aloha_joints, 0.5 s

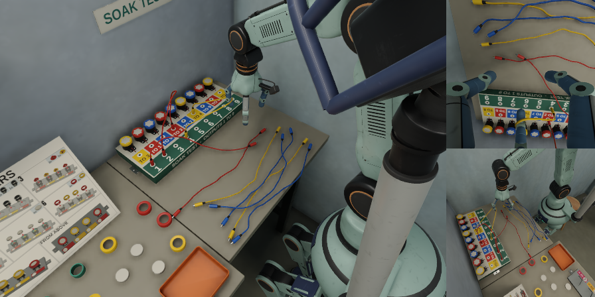R joints 11 4 108 0 57 -75, 399 -83 159, 0 -3 -100, 43 90 -3, 93, tips 0 -54 147, 47 27 147, -47 28 147. Torso joints 169. Base. Camera -1 489 781, 43 -49 -76, -77 -64 -3
[0.189, 0.069, 1.886, 0.003, 0.992, -1.314, 0.65, 0.000, -0.054, 0.147, 0.047, 0.027, 0.147, -0.047, 0.028, 0.147, 0.169, 0.000, 0.000, 0.000]

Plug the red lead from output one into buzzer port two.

[0.229, -0.092, 2.108, 0.012, 0.938, -1.359, 0.65, 0.000, -0.054, 0.146, 0.047, 0.027, 0.147, -0.047, 0.027, 0.147, 0.169, 0.000, 0.000, 0.000]
